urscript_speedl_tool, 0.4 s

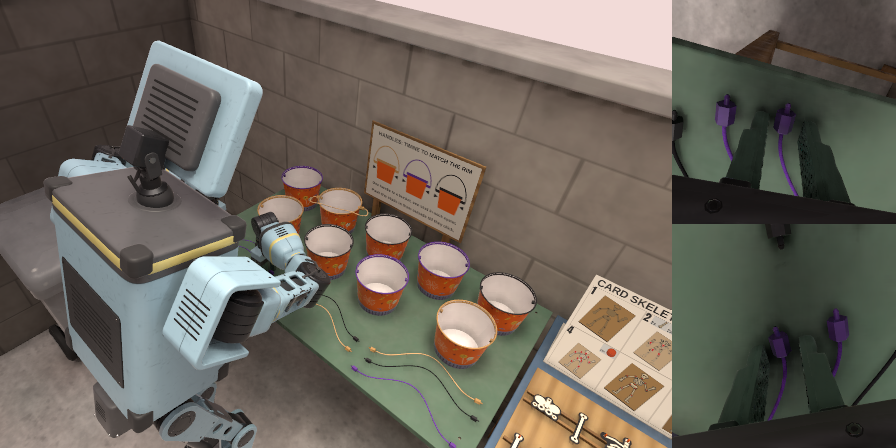R -180 1069 1015, 1 100 0, -62 1 -79, 25. L -414 1069 1199, 0 100 0, 62 0 79, 25. Base. Camera 1081, 3 64 77, 100 -5 0

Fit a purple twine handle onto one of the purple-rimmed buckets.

speedl(in_tool([0.001, 0.001, -0.005, 0.00, 0.00, 0.00]), a=5) # right
rq_move(255) # right
speedl(in_tool([-0.001, 0.000, -0.002, 0.00, 0.00, 0.00]), a=5) # left
rq_move(255) # left
set_base([0.000, 0.000, 0.000])
